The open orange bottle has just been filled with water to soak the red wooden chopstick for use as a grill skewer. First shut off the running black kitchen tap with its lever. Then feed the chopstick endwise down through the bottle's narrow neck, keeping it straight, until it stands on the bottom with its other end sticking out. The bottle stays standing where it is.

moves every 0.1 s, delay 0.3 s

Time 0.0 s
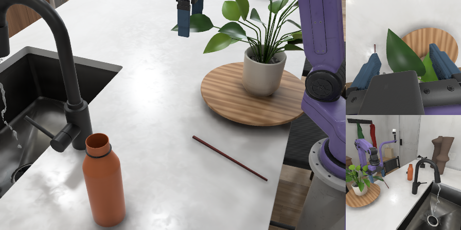C539 R512610479500600500536500593094e569549443

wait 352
R496486501501500500500
R491472501502500501500
R481469493503500502500
R472475483505500502500
R466487472506500502500
R464499465506501503460
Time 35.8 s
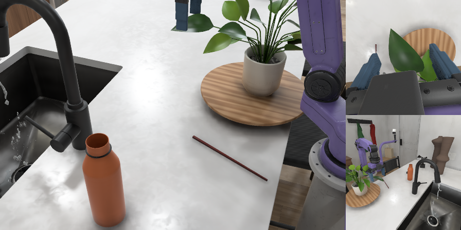C539 R510604479499600501536499593094e568550443

R464508462506500504460
R465514460506500504460
R467518461506500504500
R467519462505500505500
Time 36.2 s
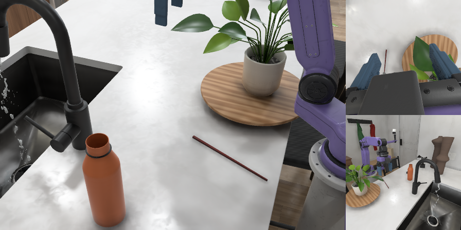C539 R496598468496599510537492593094e560550437

R466519462504499505460
R466518462504499504460
R466518462503499505460
R466518463503499505460
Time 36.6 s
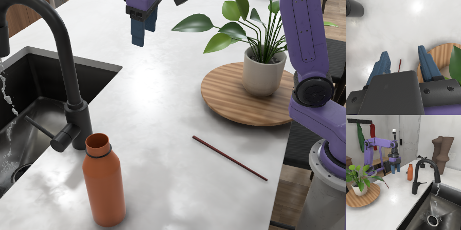C539 R481605451490598519538486592054e554550429

R466517465503499505500e475512485
R465516466503499506473
R465517468503499506500
R463517470502498506500
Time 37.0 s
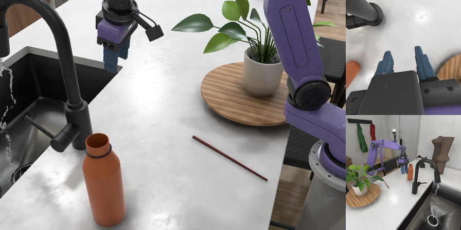C539 R466613434483596524537484591027e543553422

R460518474502498506500
R457519479502498507500
R455521489502498507500
R455522500501498507500
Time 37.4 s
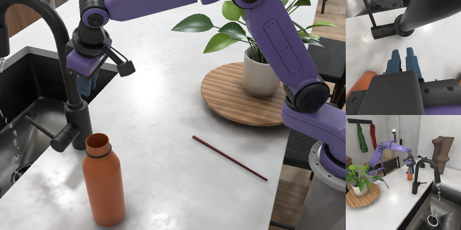C539 R450621420475593527537483591014e531560414

R462522508501498507500
R471520512501498506500
R480517511500498505500
R487514508500499503500
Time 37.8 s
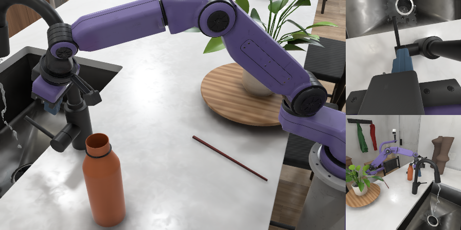C539 R431630414465589529536484592000e517571408

R494508504
hold
R500500501500500501500
hold
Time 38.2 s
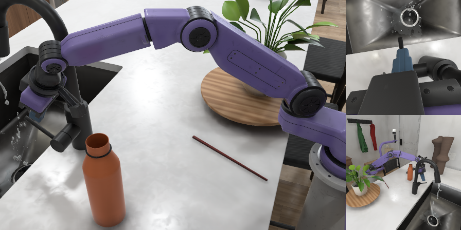C539 R421638418459586529535486593000e511578409

hold
hold
hold
hold
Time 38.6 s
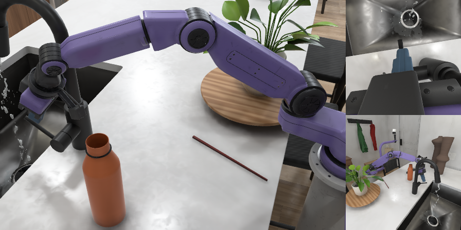C539 R421638418458586529535486593000e511578410

R497504500
R494508500
R493510501
R494510502
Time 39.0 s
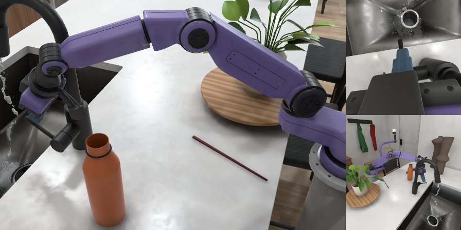C539 R421638418458586529535486593000e511578410

R495510501
R495510501
R496510501
R497510502
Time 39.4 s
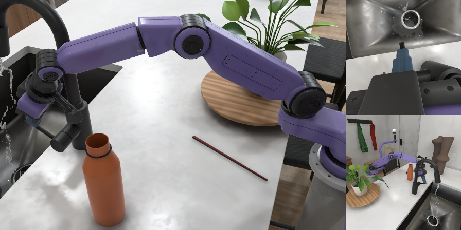C539 R418642419458586529535486593000e508582409

R497509502
R498507501
hold
hold
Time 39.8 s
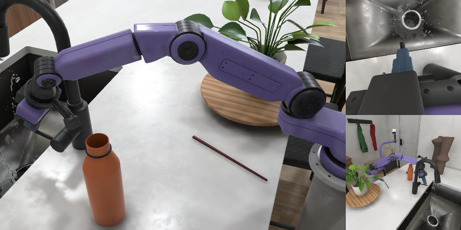C539 R416646419458586529535486593000e506584409

hold
hold
R508493495500500497500
R518482490499501494500
